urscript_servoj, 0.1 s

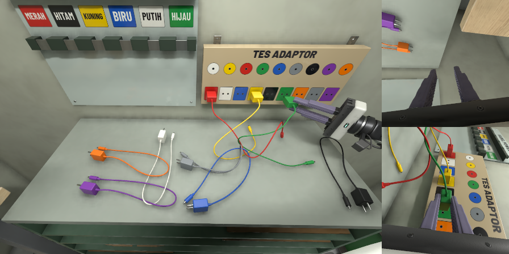R joints 69 86 -108 67 -145 -66 -40, 512 -516 160, 81 59 0, 0 0 100, 23. L joints 84 90 -74 132 -116 67 -131, 483 371 214, 70 2 -71, -4 100 0, 40. Torso joints 377. Base. Head -16 43. Camera 150 -23 501, 70 -20 -68, -28 -96 0
servoj([1.2090, 1.4996, -1.8848, 1.1632, -2.5393, -1.1572, -0.6914]) # right
rq_move(210) # right
servoj([1.4685, 1.5681, -1.2836, 2.3054, -2.0164, 1.1611, -2.2778]) # left
rq_move(174) # left
set_torso([0.377])
set_base([0.000, 0.000, 0.0000])
set_head([-0.2786, 0.7520])

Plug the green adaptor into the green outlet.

servoj([1.2086, 1.4930, -1.8839, 1.1542, -2.5379, -1.1591, -0.6894]) # right
rq_move(255) # right
set_base([0.000, 0.000, 0.0001])
set_head([-0.2766, 0.7503])
